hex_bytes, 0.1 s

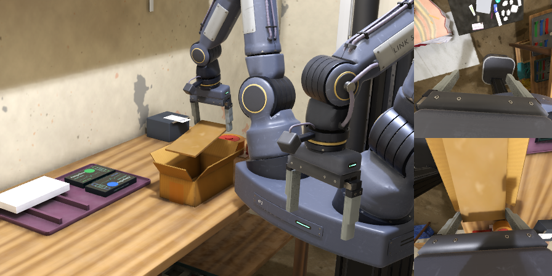R 29 503 1679, 11 98 17, -84 0 54, 99. L 189 415 876, 0 100 0, -59 0 81, 110. Base. Camera 691, 1 31 95, 100 -2 0

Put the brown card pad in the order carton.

81B81086880076D8012557FD7FC800800800800000800800800
